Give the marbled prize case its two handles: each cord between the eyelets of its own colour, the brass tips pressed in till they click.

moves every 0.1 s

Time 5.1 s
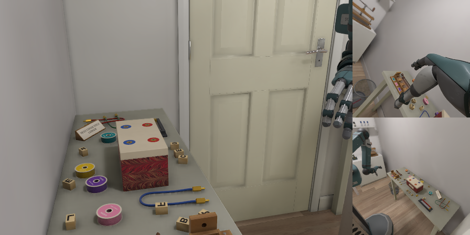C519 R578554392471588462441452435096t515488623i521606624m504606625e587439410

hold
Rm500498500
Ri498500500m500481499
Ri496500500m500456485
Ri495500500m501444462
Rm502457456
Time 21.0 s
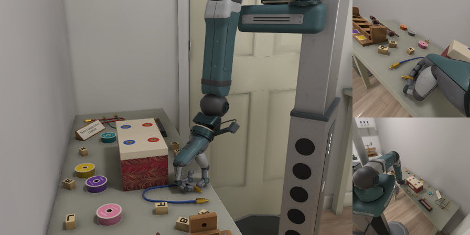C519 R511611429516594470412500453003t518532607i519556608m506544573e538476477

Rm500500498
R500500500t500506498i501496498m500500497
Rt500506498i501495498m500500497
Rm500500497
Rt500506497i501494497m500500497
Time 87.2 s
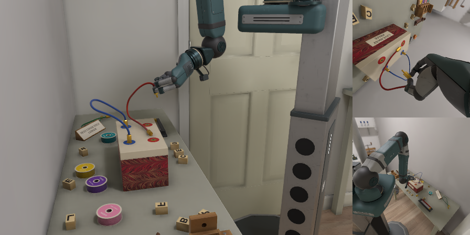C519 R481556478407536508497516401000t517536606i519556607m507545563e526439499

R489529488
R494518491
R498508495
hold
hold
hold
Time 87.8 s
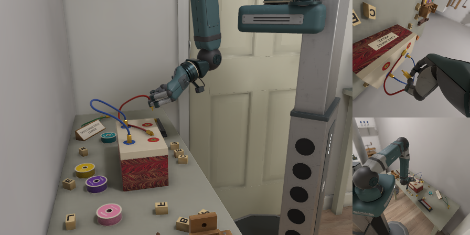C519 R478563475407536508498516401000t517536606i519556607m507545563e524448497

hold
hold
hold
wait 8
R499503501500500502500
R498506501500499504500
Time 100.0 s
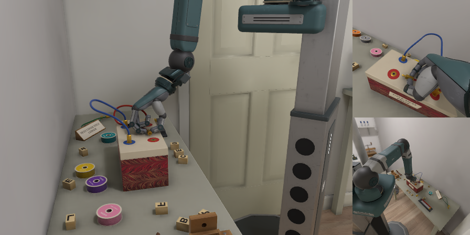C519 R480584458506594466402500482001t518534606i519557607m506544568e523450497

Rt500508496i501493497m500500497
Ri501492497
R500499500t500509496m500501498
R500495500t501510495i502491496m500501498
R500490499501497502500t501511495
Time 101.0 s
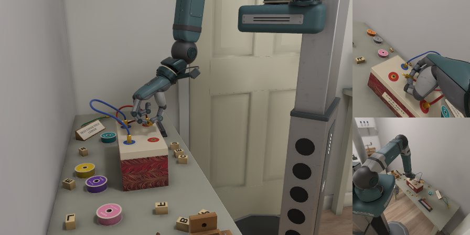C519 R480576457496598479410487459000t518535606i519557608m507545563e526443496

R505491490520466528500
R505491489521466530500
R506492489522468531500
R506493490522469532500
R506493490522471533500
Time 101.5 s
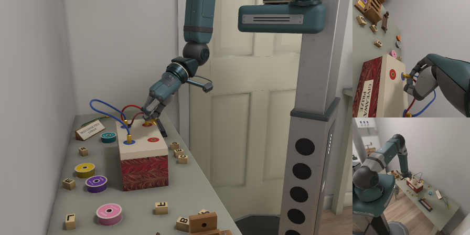C519 R481570452446584501467480408000t518535606i519557608m507545563e530444491

R506493491523472534500
R506494492522475533500
R505495493519479529500
R504496495515485524500
R502497496510490517500
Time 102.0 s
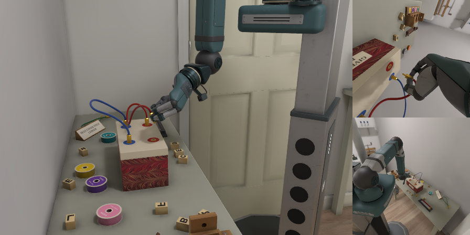C519 R482566447410544494511510401000t519535606i519557608m507545563e532448486

R501499498505494510500
R501499499502498504500
hold
hold
hold
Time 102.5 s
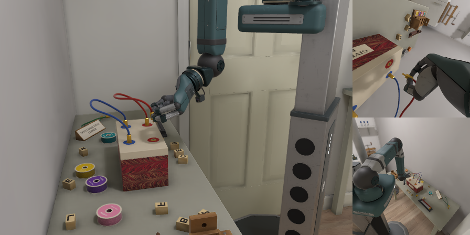C519 R482565447407536491515516403000t519535606i519557608m507545563e532450486

hold
hold
hold
hold
hold
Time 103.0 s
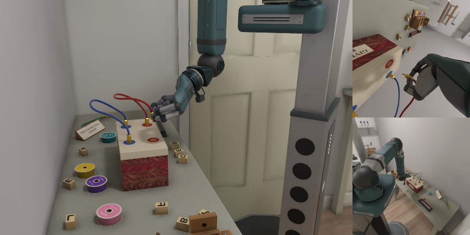C519 R482565447407536491515516402000t519535606i519557608m507545563e532450486

hold
hold
hold
hold
hold
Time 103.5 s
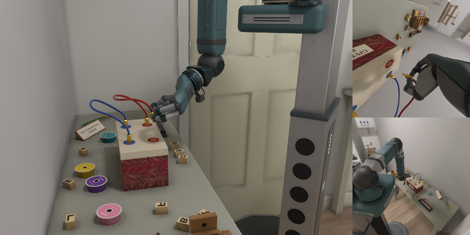C519 R482565447407536491515516402000t519535606i519557608m507545563e532450486

hold
hold
hold
hold
hold
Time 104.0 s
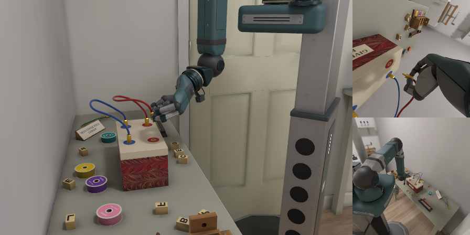C519 R482565447407536491515516402000t519535606i519557608m507545563e532450486

hold
hold
hold
hold
hold
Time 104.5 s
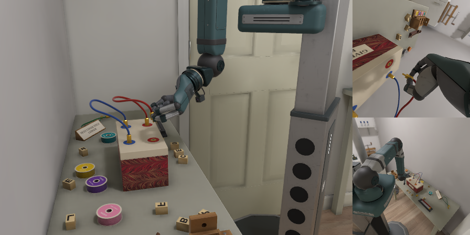C519 R482565447407536491515516402000t519535606i519557608m507545563e532450486

hold
hold
hold
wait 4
R500504501498500501500
R500509501496501502500
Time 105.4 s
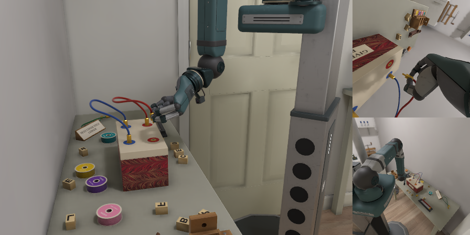C519 R482566447407535491515514402000t519535606i519557608m507545563e532451485

R500517500492501504500
R500522500490501505500
R500522501490501505500
R501518501491501504500
R501513501
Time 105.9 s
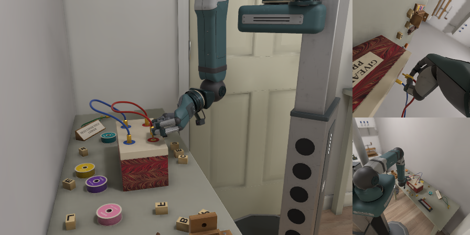C519 R482576447404527488512500401000t519535606i519557608m507545563e530468484

R501509500498500501500
R500506500
R501504500
R500503500
hold
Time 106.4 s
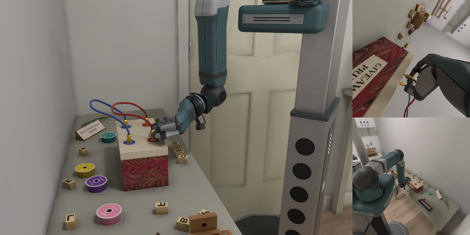C519 R482578447404526488512499401000t517536606i519557608m507545563e530472484

hold
hold
hold
hold
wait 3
R500503501
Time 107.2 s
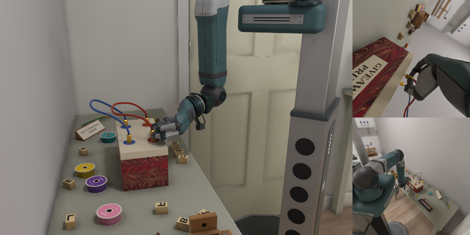C519 R482578447404526488512499401000t517536606i519557608m507545563e530472484

R501505501501500501500t501514492i503485490
R501507502502499501500t502515491i503484489
R501507502503499501500
R501508502t503515492
R501509502502500500500
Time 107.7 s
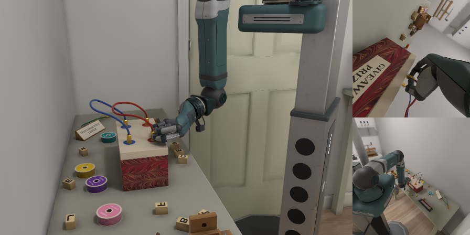C519 R482579447404524488513501401000t515537605i519557609m507545563e530473484

R501510503503500500500
R501510503
R501509502502500500500
hold
hold
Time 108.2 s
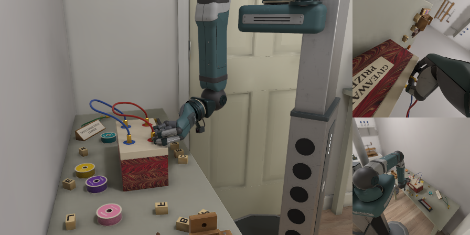C519 R482581447404524488513503401000t515537605i519557609m507545563e530475484

hold
R500502499t504511494i502487492
R499500498t501504498i500495497
R499500498501500500500t500499500i500501500
Rt499498500i499503500
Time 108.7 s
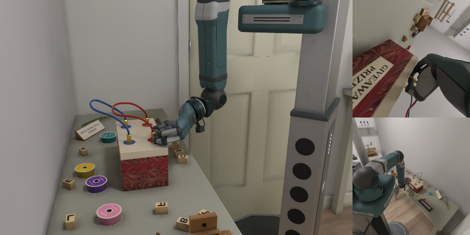C519 R482581447404524488513504401001t515535605i519557608m507545563e530474484

hold
hold
R499497499
R499495499
R498492498500500500500
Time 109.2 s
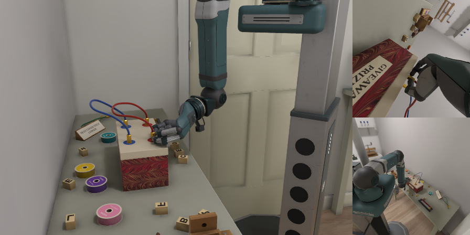C519 R482580447404524488513504401003t515534605i519560609m507545563e530474483

R498491498
R498490498
R498491498
R498491499
R499493500t500501500i500501500m500499502
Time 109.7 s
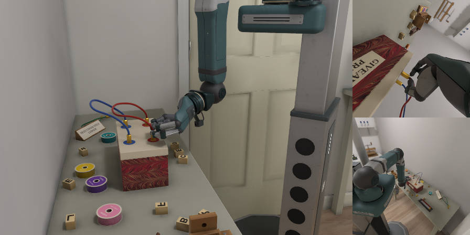C519 R482575446404524488513504401003t515534605i519560609m507545563e530469483

R500495500t501501501m500499506
Rt502501501m500498507
Rt503501501i500500499m500499507
Rm500500506
Rt502500500
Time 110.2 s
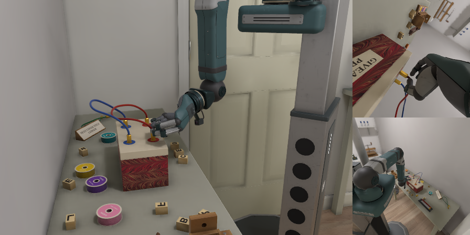C519 R482574446404524488513504401002t517535607i519560608m507543573e530468484

Rt501504500i500495500
Rt500504500
Ri500495500
Ri501495500
Ri501495500
